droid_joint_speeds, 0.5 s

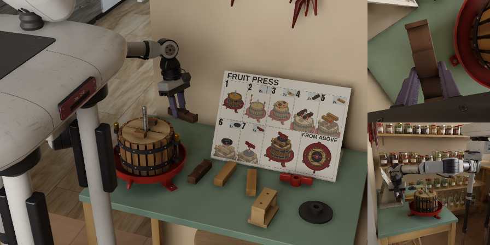R joints -39 98 99 91 67 77 -119, 765 -100 136, -13 -22 -97, -95 32 6, 29. Torso joints 635. Base. Camera -825 -750 1113, 80 32 -51, 36 -93 -3

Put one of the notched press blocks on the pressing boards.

[-0.10, 0.15, -0.39, 0.46, -0.16, 0.42, 0.80, 1.00, 0.001, 0.000, 0.000, 0.000]
